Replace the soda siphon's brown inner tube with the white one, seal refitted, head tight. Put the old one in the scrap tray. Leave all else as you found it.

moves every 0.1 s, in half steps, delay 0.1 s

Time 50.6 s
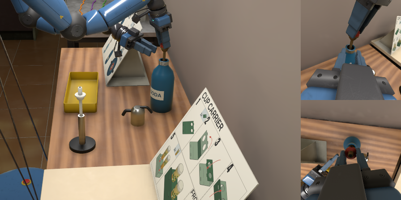C528 R521648639524597511542500409032e439620601 L510660646583526450449500414030e382638678

hold
L514498492
L530498482
L541498473
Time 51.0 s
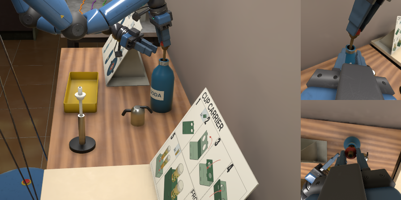C528 R521648639523597511542500409032e439620601 L512659645583526450449500414030e385637677

L548500469
L544500473
L531500480
L516498490
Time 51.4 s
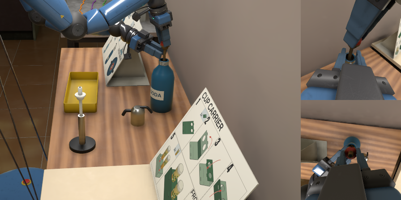C528 R521648639523597511542500409032e439620601 L522660639583526450449500414030e395633675

hold
L499498501
L499500501500500500478
L500500500
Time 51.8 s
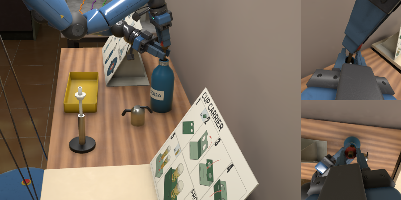C528 R521648639523597511542500409032e439620601 L523659638583526450449500414030e396633675

hold
hold
hold
hold
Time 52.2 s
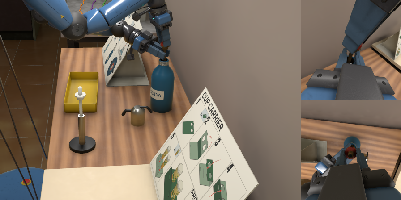C528 R521648639523597511542500409032e439620601 L523660638583526450449500414010e396632675

L497498500499500499497
hold
L500500500501500499500
hold
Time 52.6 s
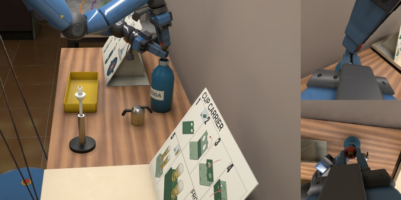C528 R521648639523597511542500409032e439620601 L523660638583526450449499414009e396633675

L499500499500500500500
hold
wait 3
R500492500
R500484500
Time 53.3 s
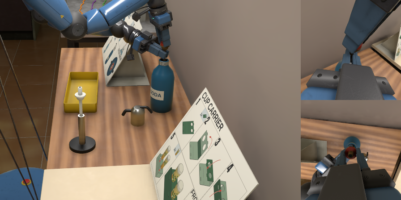C528 R521648639523597511542500409032e439620601 L523660638583526450449500414009e396633675

R500470500
R500458500
R500458500
R500464500
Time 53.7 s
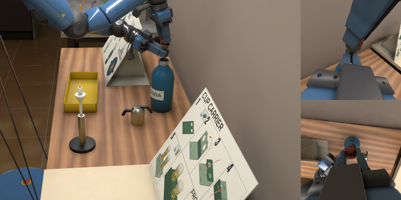C528 R521642639523597511542500409032e441618602 L523658638583525450449500414009e396633675

R500476500
hold
hold
hold
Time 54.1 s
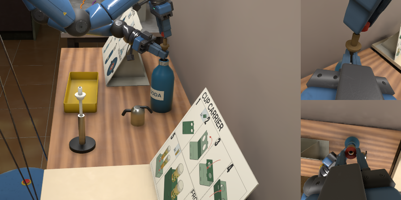C528 R521638639524597511542500409032e442617602 L523660638583526450449500414009e396633675

hold
hold
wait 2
R494502483500502497500
R490504459501506493500 L500496500
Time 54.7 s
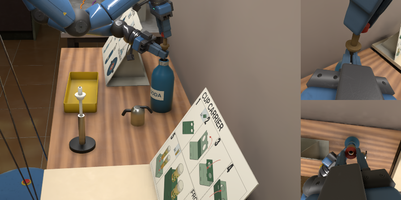C528 R520639638524596511542500409032e441618602 L523660638583526450449500414009e396633675

R485506431501510490500 L500478500
R479508411501512487500 L499456499
R477508399502512484500 L499428499
R477508397503512483500 L499402499
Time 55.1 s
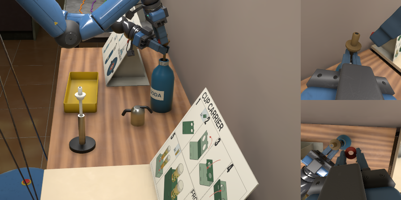C528 R516641620535593510534497406032e432628592 L523650638583526450449500414009e395633675

R477508399503514483500 L499392501
R477508399502514484500 L499392501
R478508398502514484500 L490398501
R478508398502514484500 L473412501
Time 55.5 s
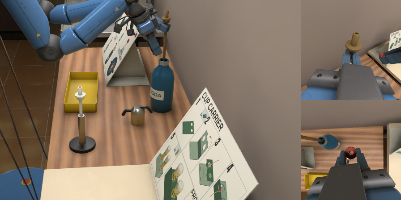C528 R511642597547588508524496403032e419636581 L522627638583526450449500414009e396632675

R477508397502514484500 L441458502507504504500
R475506398503514483500 L414508504514508509500
R475506398503514483500 L417540504520512511500
R475506398502514484500 L431558504525516514500
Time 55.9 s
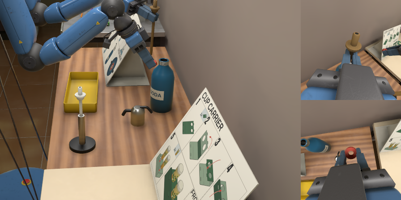C528 R506644574558581504513496401032e405640575 L507625639579536449444505417009e388636676

R477508397502514484500 L441566502528518517500
R478510398503514483500 L445566504530518519500
R478508398503512483500 L446564503528516520500
R477508397502512484500 L443564503528516520500
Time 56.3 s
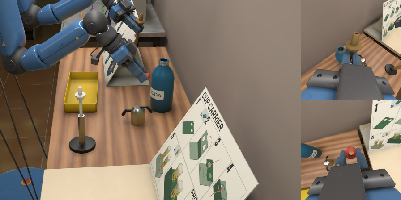C528 R501646551568573500503498400032e394642573 L494640640566557450433513427009e382638676

R475506398502514484500 L441562505530518519500
R477506405502514484500 L442562507528518517500
R482504425500512489500 L442562507528516517500
R488504450501508493500 L443562505530516519500
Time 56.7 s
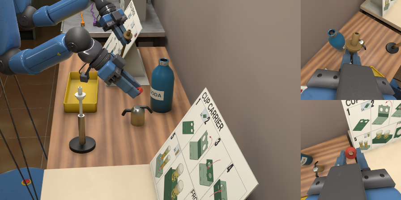C528 R496647531575565494493499400032e390642573 L481653641551575457422518440009e377640676

R494502477 L443562508528516520500
R499500493 L443560508528516520500
L442560510530516519500
L442560510528516517500
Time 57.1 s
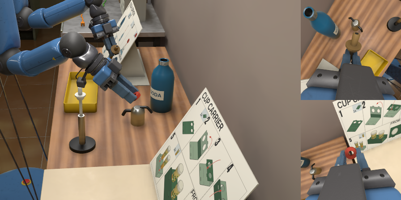C528 R495648528576565494492500400032e390642572 L468667643534589470413518454009e373640675

L442558510528516517500
L441556508530518519500
L442556510528518520500
L445556510527516519500
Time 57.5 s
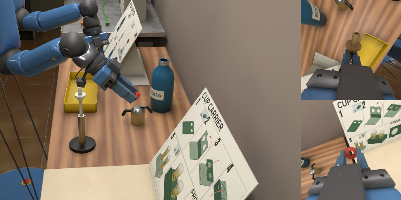C528 R495648528576565494492500400032e390642572 L455680645518598488406514470009e370641675

L445558510528516517500
L442556510530516519500
L443554511528516517500
L446550511527516516500
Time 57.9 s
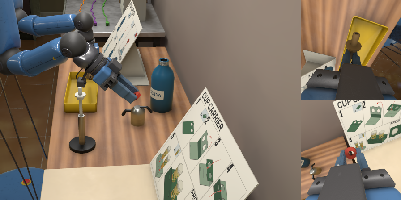C528 R495648528576565494492500400032e390642572 L443693648505600508401506484009e366642674

L458540508520512514500
L472526505513508510500
L486512503507504504500
hold
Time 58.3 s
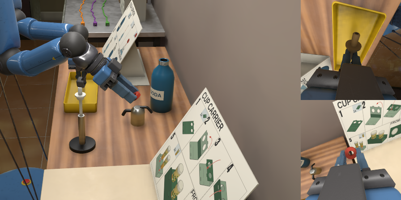C528 R495648528576565494492500400032e390642572 L436699649498598519400500492009e365642674

hold
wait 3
R501498501
hold
L500500500
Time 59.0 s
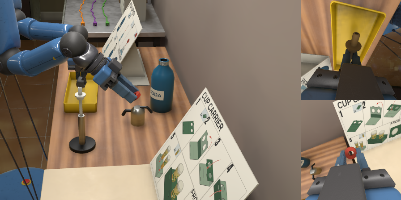C528 R495647528576565494492500400032e390642572 L436699649498598519400500492009e365642674

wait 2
L499514499
L500532497
L500552497
L500564497
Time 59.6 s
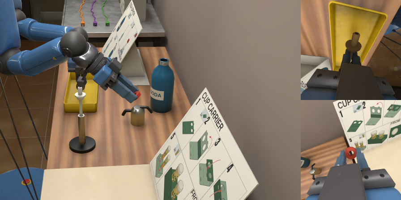C528 R495647528576565494492500400032e390642572 L436704648498598519400500492009e366642673

L500560500
L500544500500500500500
L500530500
L500520500500500500515
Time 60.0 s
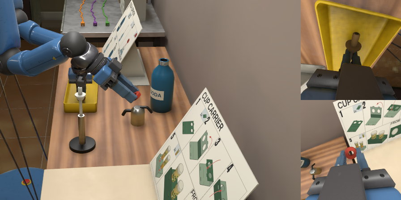C528 R495647528576565494492500400032e390642572 L436716648498598519400500491009e368641672

hold
hold
hold
hold
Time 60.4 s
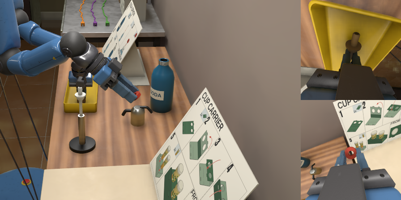C528 R495647528576565494492500400032e390642572 L436718648498598519400500491022e368641672

hold
hold
hold
L500482500
L499458499
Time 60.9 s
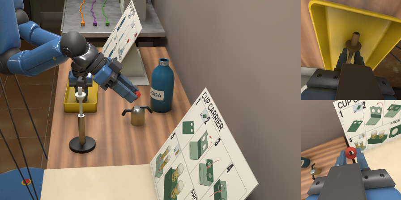C528 R495647528576565494492500400032e390642572 L436717648498598519400500491024e368641672

L500430494497500500500
L503412486493498499506
L506424466480498497500
L506448446469498494500
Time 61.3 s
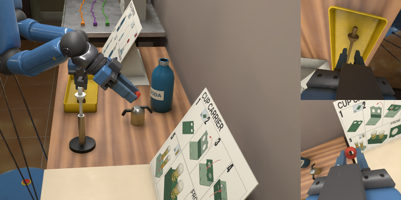C528 R495647528576565494492500400032e390642572 L437700644499599512400501491029e365642673

L507462439463496494500
L507468436463496494500
L507470436463498494500
L509470438463498494500
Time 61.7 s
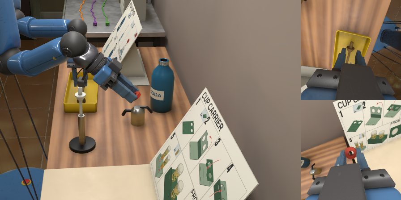C528 R495647528576565494492500400032e390642572 L438693631504599484401502488030e364642674

L509470438463496494500
L509470438463496494500
L509468438463498494500
L507468439463498494500
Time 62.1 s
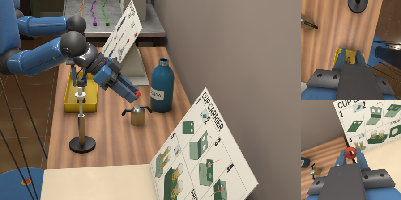C528 R495647528576565494492500400032e390642572 L440686617509590458401503485030e363642675

L509468441463496494500
L509466441463496494500
L507464439463498494500
L507464439462498493500
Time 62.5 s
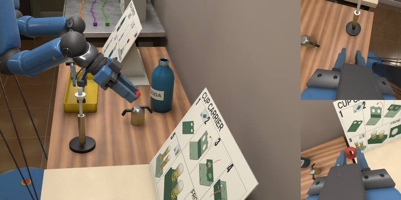C528 R495647528576565494492500400032e390642572 L442679603514575435402502482030e362642675

L507466442462496493500
L507466442463496494500
L507464442463498494500
L509462443463498494500
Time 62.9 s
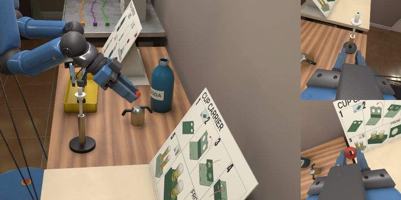C528 R495647528576565494492500400032e390642572 L444671590519553417402502479030e362642675

L507462445463496494500
L507466448466496494500
L506474460473498496500
L502482473482498496500
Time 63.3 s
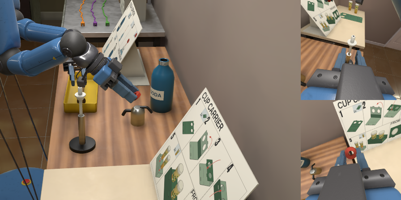C528 R495647528576565494492500400032e390642572 L445664579522530407403500476030e363642674

L501490487
L500496497497500500500
hold
hold
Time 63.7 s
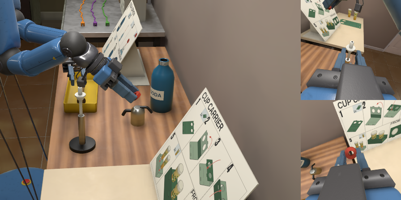C528 R495647528576565494492500400032e390642572 L446662577523526406403500476030e364642673

L503502483
L507504465
L510502453
L512502452
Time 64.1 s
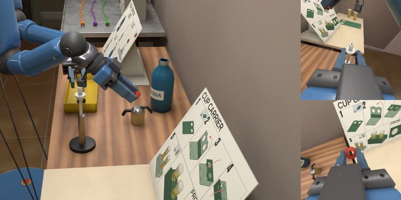C528 R495647528576565494492500400032e390642572 L447663571523526406403500476030e367641670

L512500455
L509500463
L504500482
hold
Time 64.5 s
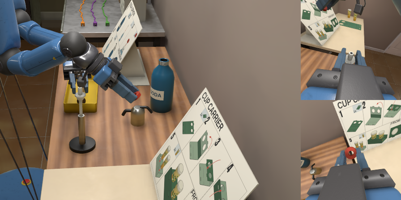C528 R495647528576565494492500400032e390642572 L449663563523526406403500476030e372640666

hold
L499498501500500500481
hold
hold
hold
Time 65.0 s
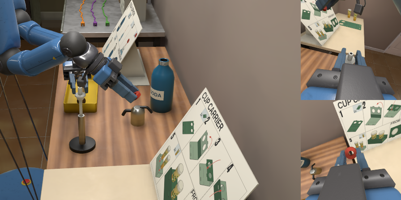C528 R495647528576565494492500400032e390642572 L449663563523526406403500476030e372640666

hold
L500500500
L500500500500500500496
hold
hold
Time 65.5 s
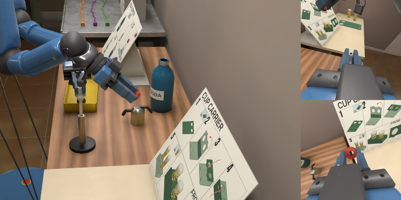C528 R495647528576565494492500400032e390642572 L449663563523526406403500476013e372640666

L500482500
L500458500
L500430500
L500408500
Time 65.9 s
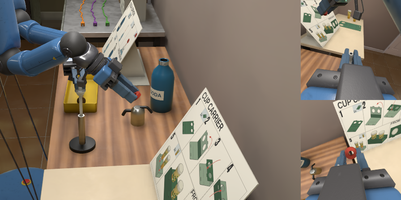C528 R495647528576565494492500400032e390642572 L449654563523526406403500476013e371640666

L499396499
R500500503 L501396501
R504500516499498501500 L511402511499498499500
R510500535499494504500 L527412524499494499500
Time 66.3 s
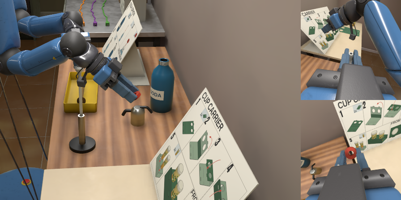C528 R496647529576565494492500400032e390642573 L450632564524526407403500475013e374639665

R517500562499488507500 L549438547500486500500
R524502584499484510500 L569464567500478500500
R528502596500484511500 L576476577499476499500
R528502599499482513500 L577478578500476500500
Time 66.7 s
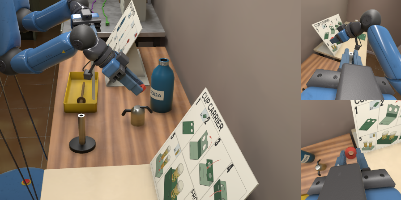C528 R500648546571570500502498400032e392642573 L463622577537526411408500462013e378638666

R529502598497482511500 L577478575500476500500
R528502596499482510500 L577478575500476500500
R526502595500482511500 L577478575500476500500
R528500596499482513500 L576480577500476500500
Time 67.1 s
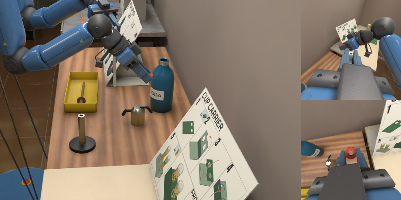C528 R507649568564576508516497401032e399641574 L481617594552526419416500446013e383637668

R526500598499482513500 L576478577500476500500
R526500598500482511500 L576478577500476500500
R526500598500482511500 L576478577500476500500
R526502595497482511500 L575478578500476500500
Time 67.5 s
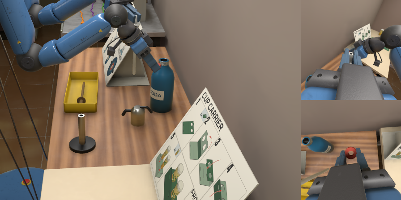C528 R513649590555582515529498404032e410639577 L498613611566526429427500432013e390635670

R525502593497482511500 L575478578501476499500
R524500586500484511500 L575478578501476499500
R518498567500488508500 L573478577500476500500
R511498545500492506500 L569480573500476500500
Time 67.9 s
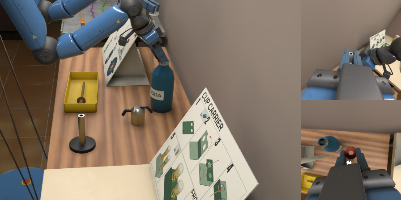C528 R518649608546586520540500409032e421635583 L515608629577526442440500420013e399630673

R506498523 L552484555500482500500
L534488537500488500500
L515492516
L503496503
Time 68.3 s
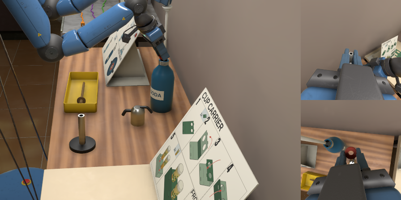C528 R519649611545587521542500409032e422634584 L523605638583526450448500414013e404627674

hold
hold
L499516501
L499534501501500501500
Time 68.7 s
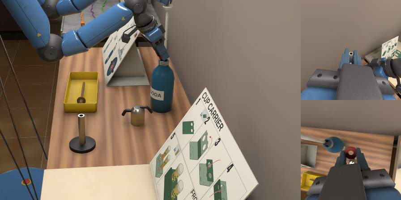C528 R519649611545587521542500409032e422634584 L523606638583526450448500414013e404628674

L497548500
L499560499
L499578499
L499596501
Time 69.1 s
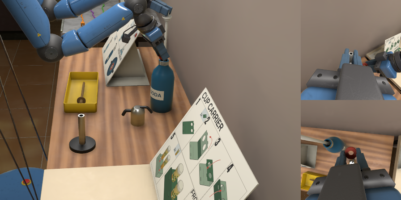C528 R519649611545587521542500409032e422634584 L523620638582527450448500414013e399631675

L499606501
L499608501
L500606500
L500602500
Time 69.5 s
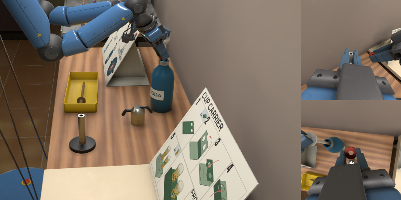C528 R519649611545587521542500409032e422634584 L523644638582527450448500414013e395633675

L500578500
L497554500
L497536500
L500526500500500500515
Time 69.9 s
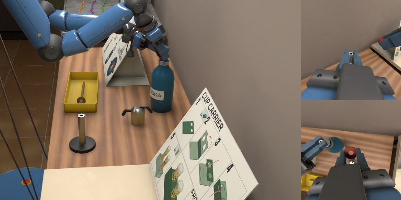C528 R519649611545587521542500409032e422634584 L523658638583527450448500414013e395633675

L500512500
hold
L500500500
hold
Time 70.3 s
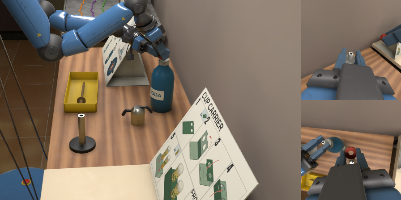C528 R519649611545587521542500409032e422634584 L523660638583527450448500414028e396633675

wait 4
L499498499
hold
hold
hold
R500502517497500503500 L486498508500500500540
